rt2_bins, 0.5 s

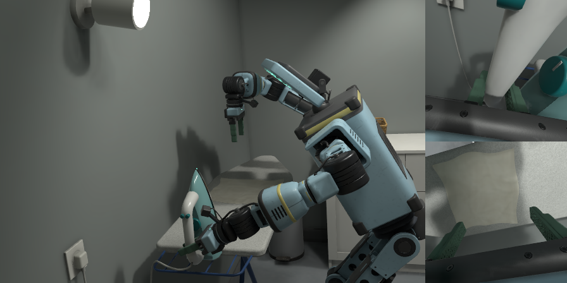R 458 15 1141, 0 0 -100, 0 100 0, 110. L 486 632 943, 90 -2 -43, -2 -100 -1, 29. Camera -11 1803 1552, 30 -93 -22, -95 -29 -9

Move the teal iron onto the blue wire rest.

0 128 128 128 128 128 128 0 128 128 116 128 128 128 255
